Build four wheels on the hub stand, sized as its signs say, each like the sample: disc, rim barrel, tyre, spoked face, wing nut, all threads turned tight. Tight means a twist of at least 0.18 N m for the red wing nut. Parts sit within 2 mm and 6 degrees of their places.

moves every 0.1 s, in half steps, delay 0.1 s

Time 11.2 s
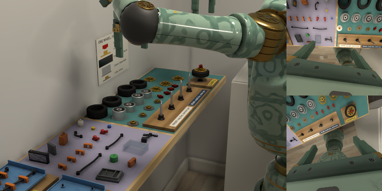C521 R550561610500600500559500581110e611510650 L489575538500600500558500582110e496539468

hold
R500504500 L500504500
R500516500e495522507 L500516500e500504498
R500532502e491542511 L500532500e498514498
R498546502e487556515 L500546502500500498500e496530498
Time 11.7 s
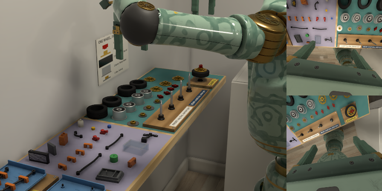C521 R550563610500600500559500581110e610512651 L489577538500600500558500582110e496539468

R498556502e486558516 L498556502e494540499
R500556500500500498500e486556516 L500556500e492542499
R502548500e487552515 L502548498e492540499
R500538500e491544513 L502538500e492534501
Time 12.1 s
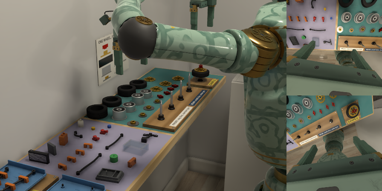C521 R549575610501600500559500581110e607524654 L488589538501600500558500581110e495547467

R500536500e491542511 L500536500e492534501
R502540500e491546513 L500540500e492538501
R502542500e489550515 L502542500e492540501
R502542498e489548513 L502540500e492540501
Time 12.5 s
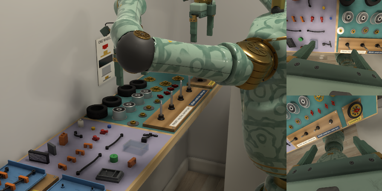C521 R549583610501600500559500581110e605533656 L488597539501600500558500581110e493555467

R502538498500500502500e489546513 L502536498e492540499
R504528498e491542511 L504530498e494536499
R504514498e493530507 L504516498500500502500e496524500
L504502498e498510500
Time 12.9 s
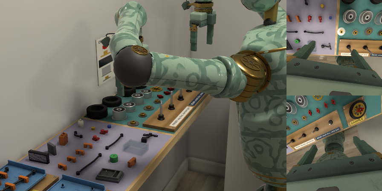C521 R549591610500600500559500581110e603543659 L488604538501600500558500581110e491563467

Le500500500
hold
hold
hold
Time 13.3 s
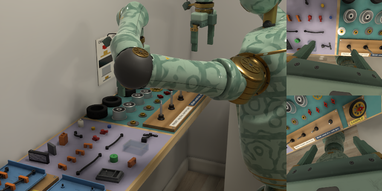C521 R550590610500600500559500581110e603544659 L489604538500600500558500582110e491564467

R505504512500502500500 L499510506500498500460
R511508525500504500500 L499522514500496500460
R517516553500510500500 L497542526500494498460
R522522576500514500500 L494560537500492498460
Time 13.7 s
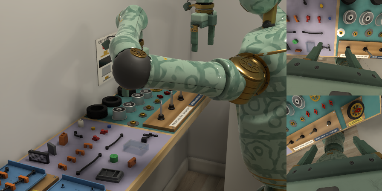C521 R551592616500600500562500579110e607546662 L488609541500600500556500583053e490566469

R527528592500516500500 L492570541500492500473
R530530597500518500500 L494570537500492502500
R530530599502520500500 L496556522
R530530601502522500500 L499536510502498500500
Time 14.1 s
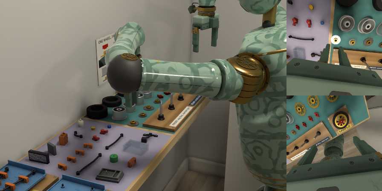C521 R557599636500600500571500570110e621553669 L487623548500600499552501586026e486571475

R530530601502520500500 L500516502
R530530601500518500500
R528528598500514500500
R525526586502512500500
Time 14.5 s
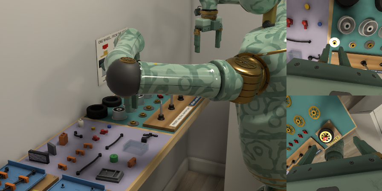C521 R562604655500600499579501561110e631558672 L486625549501600500551500586026e486572475

R518518562
R512510539
R506504519
R501500506
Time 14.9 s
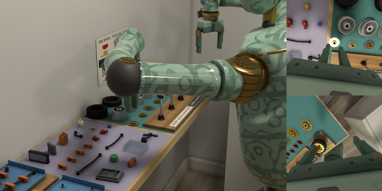C521 R566608667500600500581500558110e638562673 L486625549501600500551500586026e486572475

hold
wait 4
R502498498
hold
hold
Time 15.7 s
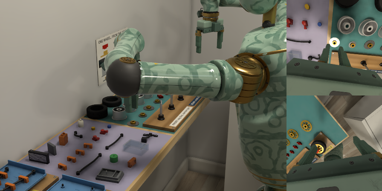C521 R566608667500600501581500558110e638562673 L486625549501600500551500586026e486572475

R500498500
hold
L502506500
L502516500
L502532500
L502548500
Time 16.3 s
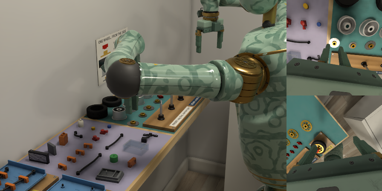C521 R566608667500600501581500558110e638562673 L487627549501600500551500586026e486573475

L502550500
L502538500
L502522500
hold
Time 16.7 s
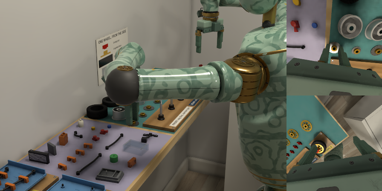C521 R566608667500600501581500558110e638562673 L487637549501600500552500586026e485578476

hold
L500500500500500500483
hold
hold
